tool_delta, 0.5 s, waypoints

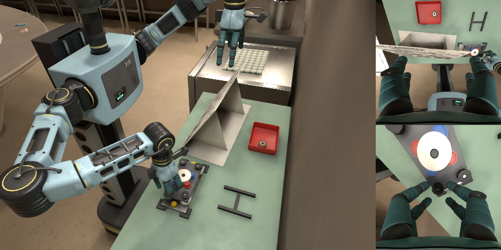R -97 654 436, 0 100 -1, 64 -1 -77, 30, tips 19 -24 131, 19 23 131, -19 22 131, -19 -22 131. L 119 328 702, 0 100 0, -37 0 -93, 112, tips 19 66 131, 19 -66 131, -19 -66 131, -19 66 131. Base. Camera 729, -3 67 75, 100 5 0

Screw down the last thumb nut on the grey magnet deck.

R488511511496490423503t500499500i500502500m500502500r500498500 L500500500500500500500 B500500500
